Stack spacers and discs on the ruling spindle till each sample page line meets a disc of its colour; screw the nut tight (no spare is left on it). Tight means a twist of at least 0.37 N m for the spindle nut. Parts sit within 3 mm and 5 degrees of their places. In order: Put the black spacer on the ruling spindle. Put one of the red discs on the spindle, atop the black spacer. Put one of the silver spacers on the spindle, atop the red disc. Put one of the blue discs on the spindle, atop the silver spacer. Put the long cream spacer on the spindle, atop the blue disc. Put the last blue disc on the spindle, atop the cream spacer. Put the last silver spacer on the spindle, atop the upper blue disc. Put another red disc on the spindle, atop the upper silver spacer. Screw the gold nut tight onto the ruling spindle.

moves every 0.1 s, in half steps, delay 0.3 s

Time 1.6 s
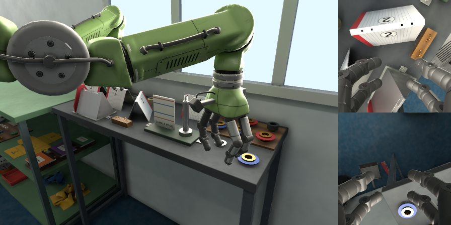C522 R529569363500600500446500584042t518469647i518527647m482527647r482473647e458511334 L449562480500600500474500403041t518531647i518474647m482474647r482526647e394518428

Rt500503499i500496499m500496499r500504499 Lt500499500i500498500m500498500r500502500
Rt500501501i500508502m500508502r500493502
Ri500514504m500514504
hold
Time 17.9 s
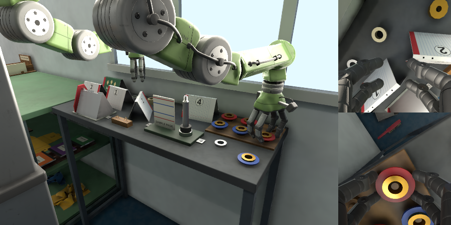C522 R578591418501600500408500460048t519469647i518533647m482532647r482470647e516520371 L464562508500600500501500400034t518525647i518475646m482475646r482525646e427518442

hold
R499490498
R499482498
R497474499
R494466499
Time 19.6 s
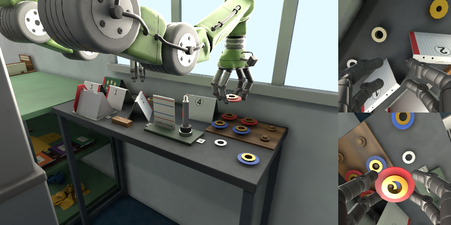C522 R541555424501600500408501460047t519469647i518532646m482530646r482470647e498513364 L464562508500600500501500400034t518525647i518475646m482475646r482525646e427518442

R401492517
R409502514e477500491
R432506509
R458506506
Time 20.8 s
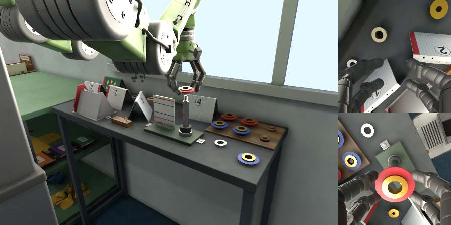C522 R513553430500600500408500460047t519469646i518532646m482531647r482470647e488512360 L464562508500600500501500400034t518525647i518475646m482475646r482525646e427518442

R499532498
R499534498
R499538498
R501548497
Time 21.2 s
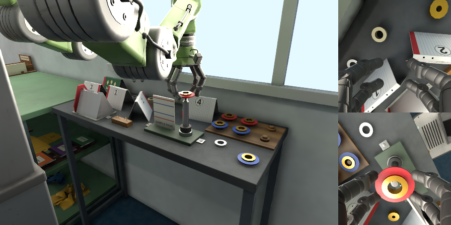C522 R513560430500600499408500460047t519469646i518532646m482531647r482470647e488516359 L464562508500600500501500400034t518525647i518475646m482475646r482525646e427518442

R499560498
R498566497
R501566497t499505499i500494499m500495499r500506499
R501552497t500502500i500498500m500498500r500502500
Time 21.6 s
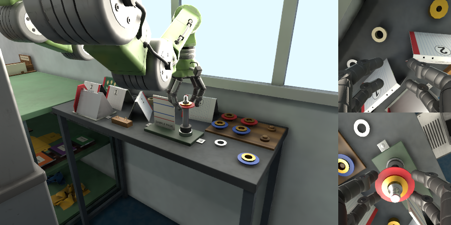C522 R513572430500600499408500460047t519469646i518532646m482531647r482470647e488522358 L464562508500600500501500400034t518525647i518475646m482475646r482525646e427518442

R499534498t500499500i500501500m500501500r500499500
R498516497t500499500i500501500m500501500r500499500
Rt500498500i500502500m500502500r500498500
Rt500498500i500502500m500502500r500498500
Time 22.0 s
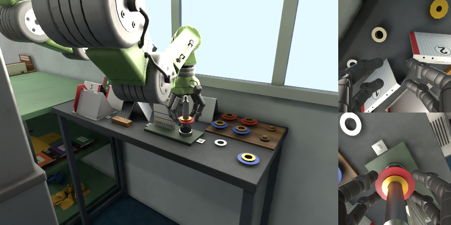C522 R513582430500600499408500460050t519468646i518534647m482532647r482469647e487526357 L464562508500600500501500400034t518525647i518475646m482475646r482525646e427518442

Rt500496500i500504500m500505500r500494500
Ri500503500
Rt500497500
R501492497
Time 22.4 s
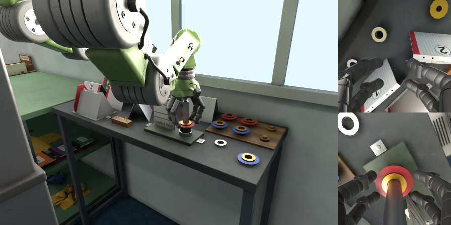C522 R513582430500600500408500460054t519466646i518536647m482534647r482467647e487526357 L464562508500600500501500400034t518525647i518475646m482475646r482525646e427518442

R499478498
R499454498t499506500i500494500m500494500r500506500
R499426498t499512500i500489500m500488500r500512500
R499410498t500502500i500498500m500498500r500502499
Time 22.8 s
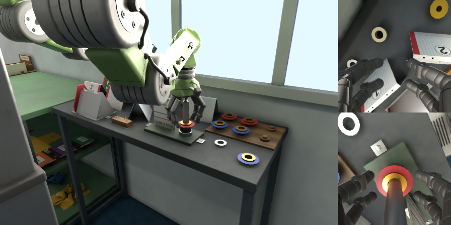C522 R513579430500600500408500460058t519463646i518537647m482537647r482463647e487526357 L464562508500600500501500400034t518525647i518475646m482475646r482525646e427518442

R501406497t500505499i500492498m500492498r500508498
R508420495t500502500i500498500m500497500r500503500
R522442486t500504500i500495500m500495500r500504500
R543470474t500500501i500500501m500500501r500500501
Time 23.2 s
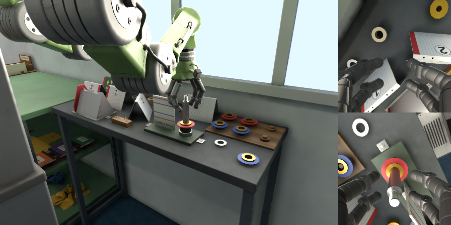C522 R513560429501600500408501460043t518470646i518529646m482529646r482471646e488519359 L464562508500600500501500400034t518525647i518475646m482475646r482525646e427518442

R567494463t500504499i500494499m500494499r500506499
R581522456t500502500i500498500m500498500r500502500
R581544456t500503499i500496499m500496499r500504499e511512491
R570566461t500505499i500492498m500492498r500507498
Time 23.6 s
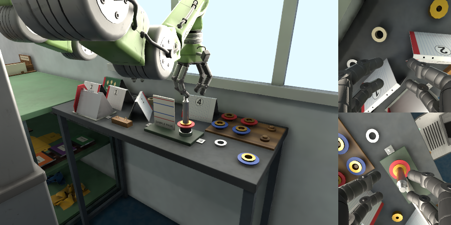C522 R524555424500600500408500460035t518474646i518525646m482525646r482475646e489514358 L464562508500600500501500400034t518525647i518475646m482475646r482525646e427518442

R556582468t500500501i500501500m500501500r500499500
R541590478t500499501m500503501r500497501
R525594486i500505502
R512580492t500499500i500502501
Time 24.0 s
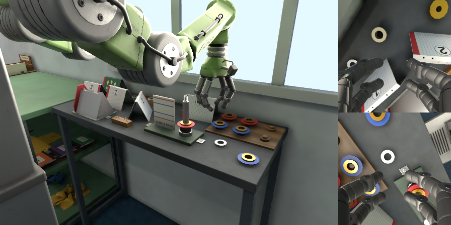C522 R537568417499600500408499460027t518478646i518521645m482520645r482479645e492519356 L464562508500600500501500400034t518525647i518475646m482475646r482525646e427518442

R502556496
R499530498
R499512498
hold
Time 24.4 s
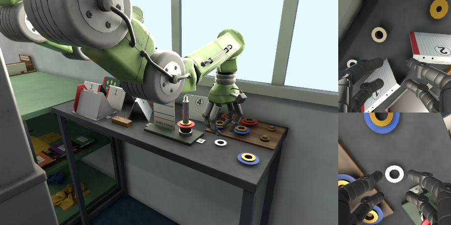C522 R541585415500600499408500460034t518475647i518525647m482525647r482475646e492525356 L464562508500600500501500400034t518525647i518475646m482475646r482525646e427518442

hold
R497508499
R497520499
R499530498
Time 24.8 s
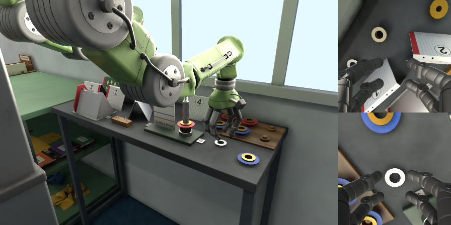C522 R541587415500600500408500460034t518475647i518525647m482525647r482475646e492526355 L464562508500600500501500400034t518525647i518475646m482475646r482525646e427518442

R499532498t500503500i500497500m500497500r500503500
R499526498t500508500i500492500m500492500r500508500
R499518498t500501500i500498500m500498500r500502500
R499510498t500505499i500493498m500493498r500507498
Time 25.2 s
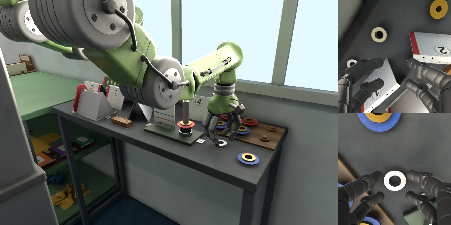C522 R541593415500600499408500460031t518477647i518524647m482523647r482476647e492528356 L464562508500600500501500400034t518525647i518475646m482475646r482525646e427518442

Rt500504500i500496500m500496500r500503500
Rr500504500
Rt500504501i500497501m500497501r500503501
Rt500501500i500498500m500499500r500501500
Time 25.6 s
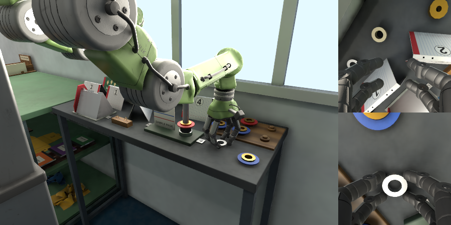C522 R541595415500600500408500460020t518482646i518518646m482518646r482482646e492528356 L464562508500600500501500400034t518525647i518475646m482475646r482525646e427518442

Rt500504498i500494498m500494498r500505498
hold
Rt500506498i500492498m500492498r500507498
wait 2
R499494498
R499484498
R501474497
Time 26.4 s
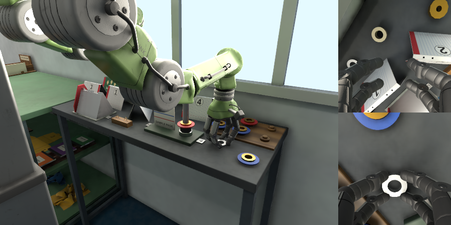C522 R541595415500600500408500460016t518484646i518516646m482515646r482484646e492528356 L464562508500600500501500400034t518525647i518475646m482475646r482525646e427518442

R499466498
R497444499
R493422500
R488406503
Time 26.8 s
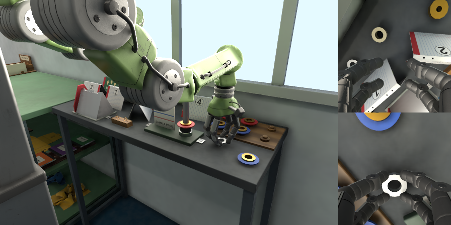C522 R541591415500600500408500460015t518484646i518516647m482515647r482484646e492527355 L464562508500600500501500400034t518525647i518475646m482475646r482525646e427518442

R481398508
R471398514
R458404520
R439418528
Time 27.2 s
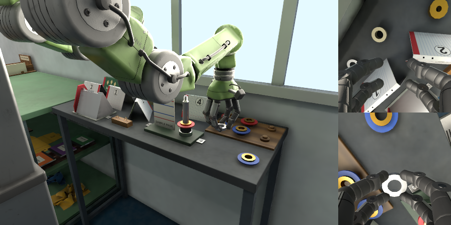C522 R538571416501600500408501460015t518484646i518516647m482515647r482484646e491521356 L464562508500600500501500400034t518525647i518475646m482475646r482525646e427518442

R425434535
R417460538
R420482538
R438498529
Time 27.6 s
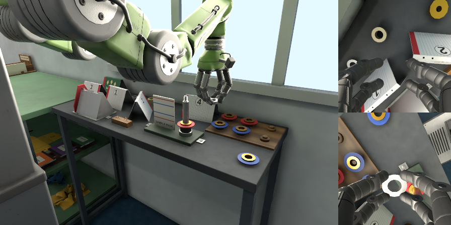C522 R527553422501600500408501460015t518484646i518516647m482515647r482484646e490513358 L464562508500600500501500400034t518525647i518475646m482475646r482525646e427518442

R462504518
R483504507
hold
R499500498501500502500
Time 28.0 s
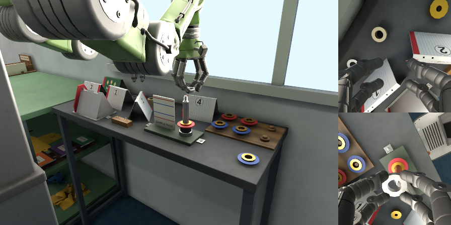C522 R513552429501600499408501460015t518484646i518516647m482515647r482484646e488513360 L464562508500600500501500400034t518525647i518475646m482475646r482525646e427518442

hold
R499500498
R501508497
R501518497
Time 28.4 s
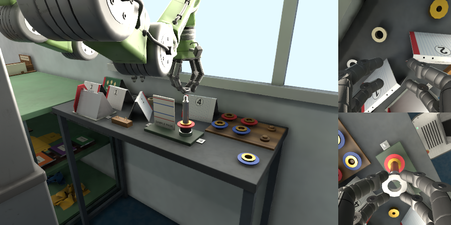C522 R513552429500600500408500460015t518484646i518516647m482515647r482484646e488513360 L464562508500600500501500400034t518525647i518475646m482475646r482525646e427518442

R499526498e499512496
R499532498
R498534497
R501536497
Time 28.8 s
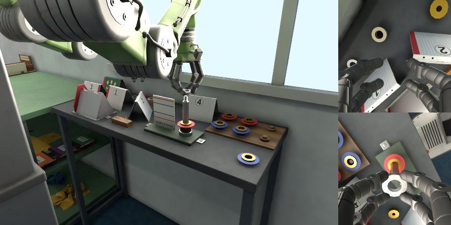C522 R513555429500600500408500460015t518484646i518516647m482515647r482484646e488515360 L464562508500600500501500400034t518525647i518475646m482475646r482525646e427518442

R499546498
R499558498
R499564498i500493497m500493497r500505499
R501564497t500503499i500494498m500495498r500504499
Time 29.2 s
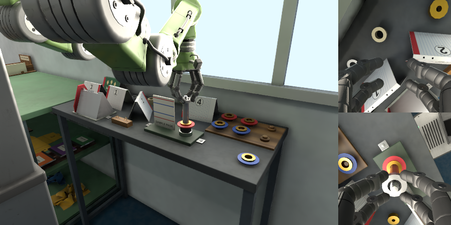C522 R513565429500600500408500460015t518484646i518516647m482515647r482484646e488520359 L464562508500600500501500400034t518525647i518475646m482475646r482525646e427518442

R501550497t500501500i500498500m500498500r500501500
R499532498t500499500i500501501m500501501r500500499
R498516497i500502500m500502500r500499500
Rt500498500i500502500m500502500r500498500
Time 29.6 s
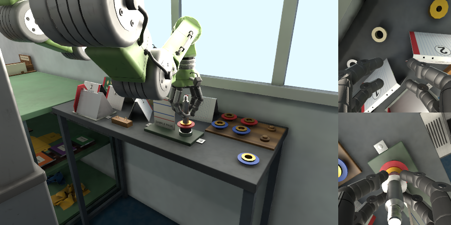C522 R513578429500600499408500460016t519483647i518516647m482515646r482484647e487526358 L464562508500600500501500400034t518525647i518475646m482475646r482525646e427518442

Rt500498500i500503500m500503500r500498500
Rt500494500i500506500m500507500r500494500
Rt500493500i500507500m500508500r500493500
Rt500495500
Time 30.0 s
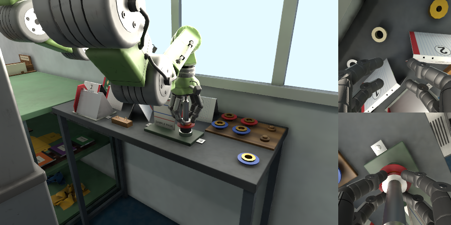C522 R513580429500600500408500460020t519482647i518518647m482517647r482482647e487527357 L464562508500600500501500400034t518525647i518475646m482475646r482525646e427518442

Rm500503500
hold
hold
R501494497
